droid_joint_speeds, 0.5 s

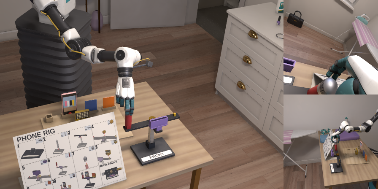R joints 48 21 57 -16 -84 52, 591 -510 274, 0 -1 -100, 40 -92 1, 43, tips 14 17 124, 24 75 125, 7 74 125, -10 41 59, -22 40 54. Torso joints 454. Base. Camera 1055 -1870 1373, -23 78 -58, 94 32 5

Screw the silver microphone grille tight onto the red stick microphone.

[-0.16, 0.42, 0.28, 1.51, 0.25, -1.90, 0.56, 0.000, 0.002, 0.000, 0.000, 0.000, 0.000, 0.000, 0.002, 0.000, 0.000, 0.001, 0.008, 0.001, -0.003, 0.010, 0.000, 0.000, 0.000, 0.000]
